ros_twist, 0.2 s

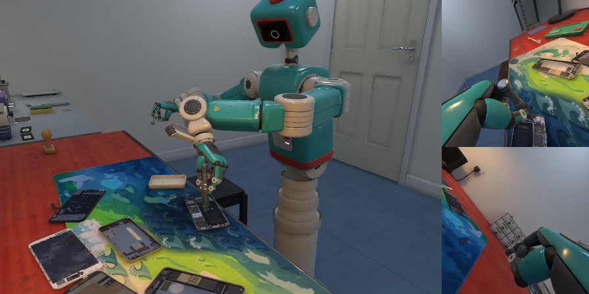R 410 -220 863, 67 3 -74, 74 4 67, 0, tips 14 29 53, 12 32 82, 4 29 49, -6 27 43, -15 25 40. L 475 223 836, 40 19 -89, 36 -93 -4, 4, tips 9 -22 82, 10 -42 83, 4 -29 43, -6 -27 38, -14 -27 34. Camera 745 728 1108, -49 -81 -31, -85 52 -1

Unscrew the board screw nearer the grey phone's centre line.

right_twist: {linear: {x: 0.000, y: 0.000, z: 0.000}, angular: {x: 0.00, y: 0.00, z: 0.00}}
right_gripper: {position: 0.000}
right_thumb: {thumb_x: 0.000, thumb_y: 0.000, thumb_z: 0.000}
right_index: {index_x: 0.000, index_y: 0.000, index_z: 0.000}
right_middle: {middle_x: 0.000, middle_y: 0.000, middle_z: 0.000}
right_ring: {ring_x: 0.000, ring_y: 0.000, ring_z: 0.000}
right_little: {little_x: 0.000, little_y: 0.000, little_z: 0.000}
left_twist: {linear: {x: -0.005, y: -0.001, z: 0.007}, angular: {x: 0.00, y: 0.01, z: -1.21}}
left_gripper: {position: 0.000}
left_thumb: {thumb_x: 0.000, thumb_y: 0.000, thumb_z: 0.000}
left_index: {index_x: 0.000, index_y: 0.000, index_z: 0.000}
left_middle: {middle_x: 0.000, middle_y: 0.000, middle_z: 0.000}
left_ring: {ring_x: 0.000, ring_y: 0.000, ring_z: 0.000}
left_little: {little_x: 0.000, little_y: 0.000, little_z: 0.000}
